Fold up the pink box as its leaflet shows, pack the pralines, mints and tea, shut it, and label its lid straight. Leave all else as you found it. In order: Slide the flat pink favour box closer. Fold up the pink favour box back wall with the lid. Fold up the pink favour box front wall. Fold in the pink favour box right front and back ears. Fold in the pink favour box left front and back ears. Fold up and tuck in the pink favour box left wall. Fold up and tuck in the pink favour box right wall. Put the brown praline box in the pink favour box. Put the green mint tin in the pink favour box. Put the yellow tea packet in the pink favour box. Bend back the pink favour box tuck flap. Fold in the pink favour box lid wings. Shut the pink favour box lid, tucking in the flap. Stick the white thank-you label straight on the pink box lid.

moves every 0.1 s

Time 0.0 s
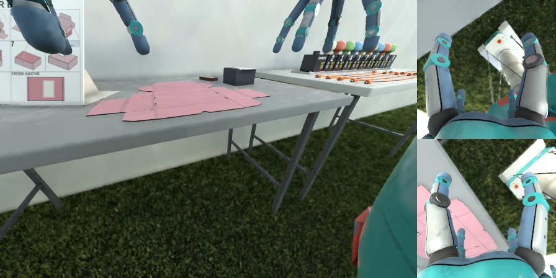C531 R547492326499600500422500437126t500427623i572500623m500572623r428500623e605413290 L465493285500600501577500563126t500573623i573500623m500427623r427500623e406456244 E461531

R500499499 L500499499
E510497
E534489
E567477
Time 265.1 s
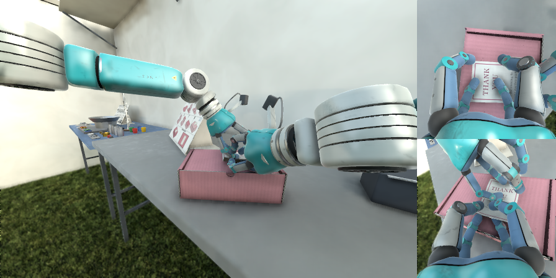C514 R517528325465544583563577486024t500485624i514500624m500522625r480500623e606502266 L522528344562578501556457430047t500533623i533500623m500473622r471500623e425479307 E510514

R501499496t500501500m500492495r504500500 Lm500480503r483500503
R501499495m500491495r506500500 Lm500479503r482500503
Rm500490495 Lm500478503
R501498496m500489495 Lm500477502r481500502
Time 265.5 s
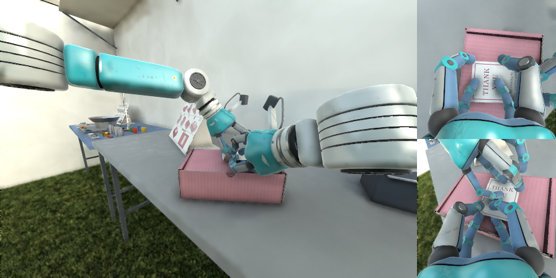C514 R517528324465544583563576486021t500486623i514500624m500520624r484500624e606502266 L522528344562578501556457430047t500533623i533500623m500473622r471500623e425479307 E510514

R501498496m500490495r503500499 Lm500476502r480500502
Rm500489495 Lm500475502r479500502
R500499496m500489495 Lm500474502r479500502
R500499496m500488495r502500499 Lm500473502r478500502
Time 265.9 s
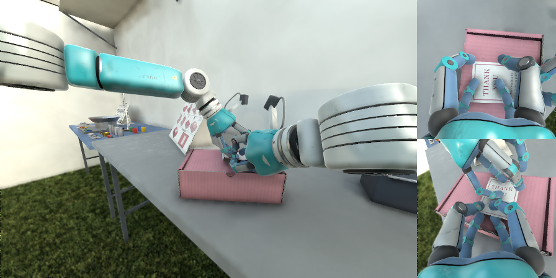C514 R517528323465544583563576486019t500486623i514500624m500519623r486500623e607502266 L522527344562578501556457430048t500533623i533500623m500471622r470500622e425479307 E510514

Rr501500500 Lm500473502
R499499496m500488495 Lm500473502r478500502
Rm500489494r499500500 Lm500472502
Lm500472502r478500503
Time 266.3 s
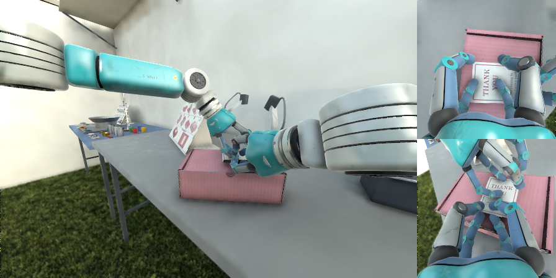C514 R517528323465544583563576486017t500486623i514500624m500517623r486500623e607502266 L522527344562578501556457430049t500533623i533500623m500470622r469500622e425479307 E510514

R499498497 Lm500471502r477500503
Rm500489495
Lm500471502
Rm500492497 Lm500470501r477500502
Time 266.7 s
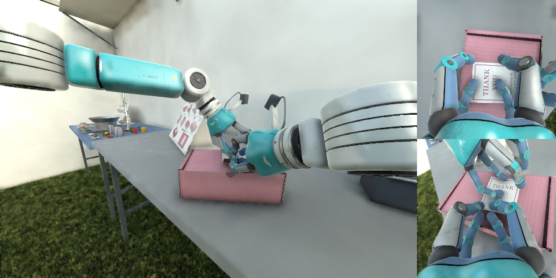C514 R517528322465544583563576486009t500486623i515500624m500508619r486500623e607502266 L522527344562578502556457429051t500533623i533500623m500469623r468500623e425479308 E510514

Rm500502502
Rm500506504 L497514499
R500500500
Lm500470501
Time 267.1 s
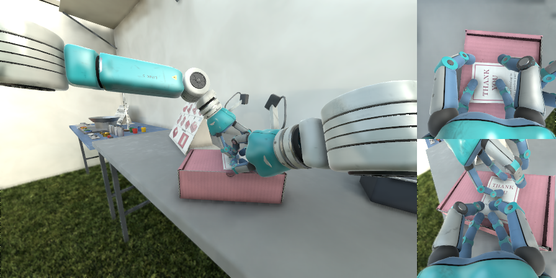C514 R517528322465544583563576486013t500486623i515500624m500513623r486500623e607502266 L522527344563578502556457429051t500533623i533500623m500468623r467500623e425479308 E510514

R500500500m500502501
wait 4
Lm500469501
R500500502
hold
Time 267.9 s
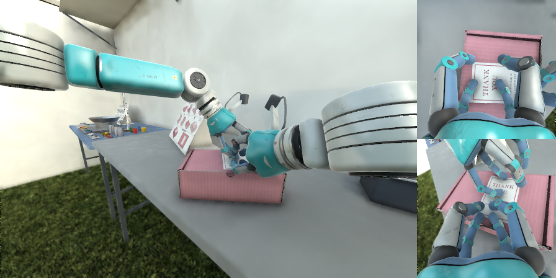C514 R517528322465544583563576486014t500486623i515500624m500514623r486500623e607502266 L522527344563578502556457429051t500533623i533500623m500468623r467500623e425479308 E510514

hold
hold
R504498495
R509497489 L497512499
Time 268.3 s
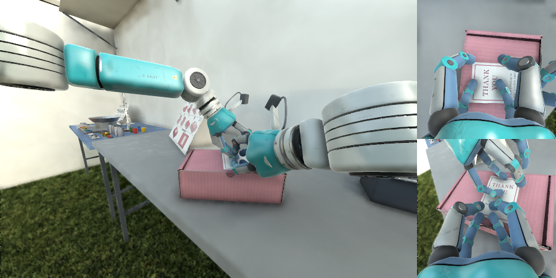C514 R517528321465544583563576486014t500486623i515500624m500514623r486500623e607502266 L522527344563578502556457429051t500533623i533500623m500468623r467500623e425479308 E510514

R517495488 L497504499m500468500e499498500
R525493492 L497496498
R531492496 L496495490m500472499
R534492499 L496498481m500480499r491500500
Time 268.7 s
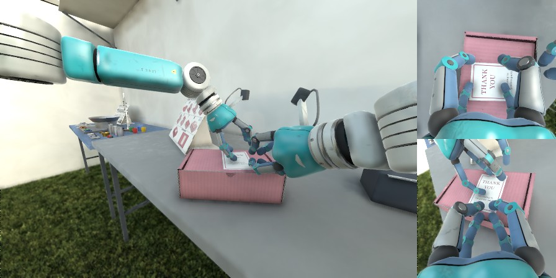C514 R527525317465544583563576486014t500486623i514500624m500514623r486500623e617498259 L522524341562579501556457430068t500533623i533500623m500451625r449500625e424476307 E510514

R535491504 L497507483r511500499
R535491510 L498515491m500492500r518500499
R535491515e521483479 L498518495m500501500r518500498
R534492517 L498518495m500504501r511500499
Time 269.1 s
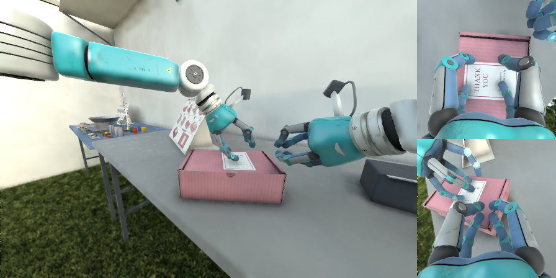C514 R543522321465544583563576486014t500486623i515500624m500514623r486500623e628490250 L521525339562578504556459428073t500533623i533500623m500446624r461500624e422475308 E510514

R534492518 L499511494m500506501r506500499
R531491516 L500503491m500506502
R520494510 L500499484m500508502
R507497503 L499498477m500508501
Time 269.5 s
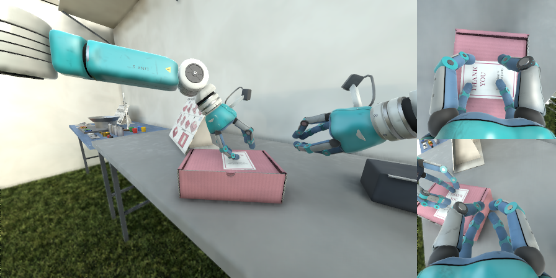C514 R555519327465544583563576486015t500486623i515500624m500514623r486500623e633483244 L521525336561579502557458429066t500533623i533500623m500453625r467500623e421474307 E510514

L499505482m500509500
L499512492m500510498
L500512497m500508498
Lm500504499
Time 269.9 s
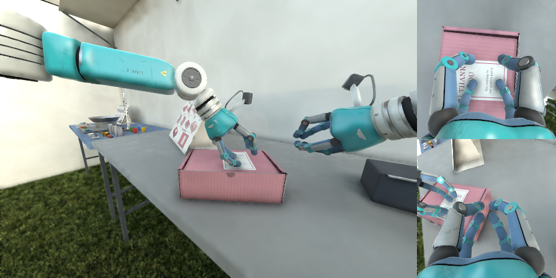C514 R555519327465544583563576486015t500486623i515500624m500514623r486500623e633483244 L521527332562579502557457430051t500533623i533500623m500469622r468500623e420475307 E510514

L500493498
L500481498
L500480499m500498501
hold
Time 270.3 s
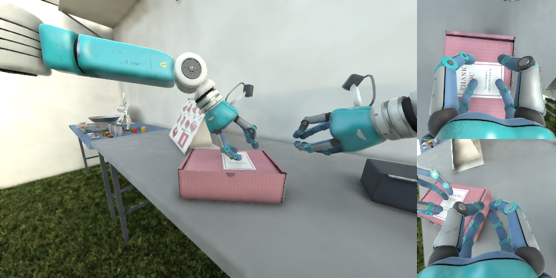C514 R555519327465544583563576486015t500486623i515500624m500514623r486500623e633483244 L521523331562579501557456430051t500533623i533500623m500468623r468500623e419473307 E510514

hold
hold
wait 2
R500499498
R500499497
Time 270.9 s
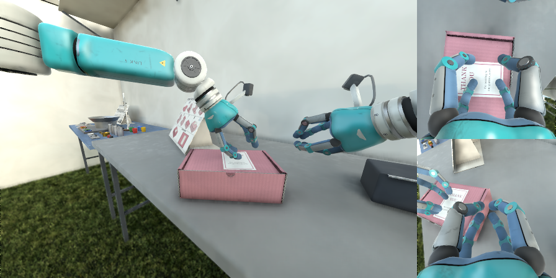C514 R555519327465544583563576486015t500486623i515500624m500514623r486500623e633483244 L521522331562579501556456430052t500533623i533500623m500468623r468500623e419473307 E510514

R500498498
hold
hold
R506496503t500496500i503500500m500504500r496500500 L486490503t500504500i504500500m500496500r496500500
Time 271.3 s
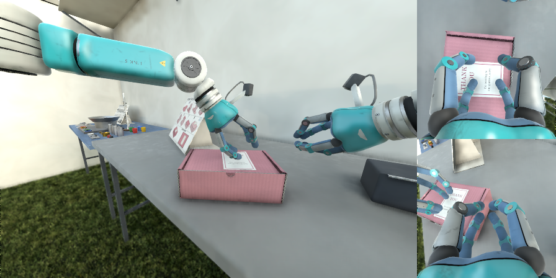C514 R555519327465544583563576486015t500486623i515500624m500514623r486500623e633483243 L520522331562579500556456430052t500533623i533500623m500468623r468500623e419473307 E510514

R512493506t500487500i512500500m500512500r488500500 L471482507t500512500i512500500m500488500r487500500
R515491507t500480500i520500500m500520500r480500500 L464478510t500520500i520500500m500480500r480500500
R515492508t500475500i526500500m500526500r475500500 L465479509t500520500i521500500m500479500r479500500e473488493
R516492508t500473500i528500500m500529500r472500500 L466479509
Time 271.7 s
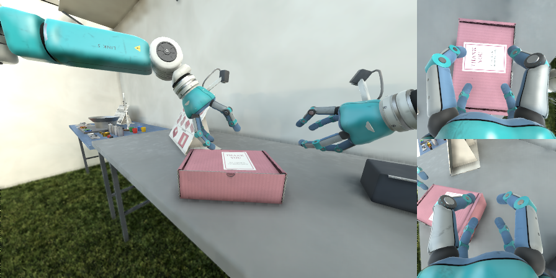C514 R562516331465544583563576486058t500463624i535500624m500535624r465500623e635479241 L505514335562579501556456430091t500553624i552500624m500448624r448500624e408469304 E510514

R515492508t500476500i526500500m500526500r474500500 L465478508500499500500
R515492508t500484499i518500499 L465479508
R514492507 L468480508
R509494504i504500499 L480487505
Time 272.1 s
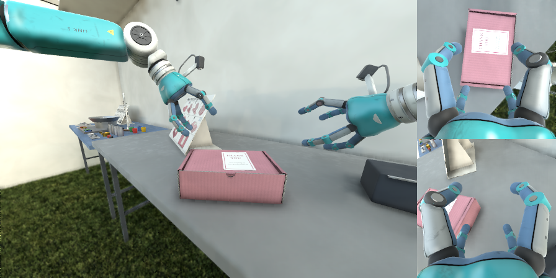C514 R568513334465544583563576486099t500443623i556500623m500556624r444500623e636474239 L491506339562579501557456431100t500557624i557500623m500444623r444500623e397466300 E510514

hold
hold
hold
hold
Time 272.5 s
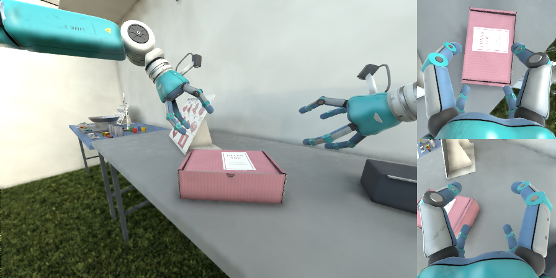C514 R568513334465544583563576486100t500443623i557500623m500556624r444500623e636474239 L491505339562579501557456431100t500557624i557500623m500444623r443500623e396465300 E510514

hold
hold
hold
hold
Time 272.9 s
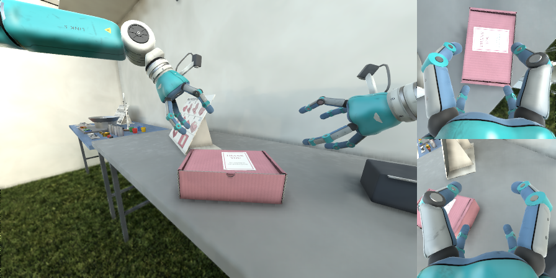C514 R568513334465544583563576486100t500443623i557500623m500556624r444500623e636474239 L491505339562579501557456431100t500557624i557500623m500444623r443500623e396465300 E510514

hold
hold
hold
hold
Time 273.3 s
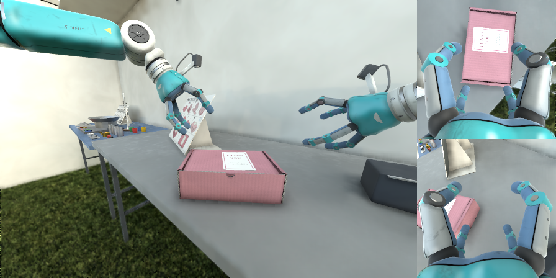C514 R568513334465544583563576486100t500443623i557500623m500556624r444500623e636474239 L491505339562579501557456431100t500557624i557500623m500444623r443500623e396465300 E510514

done
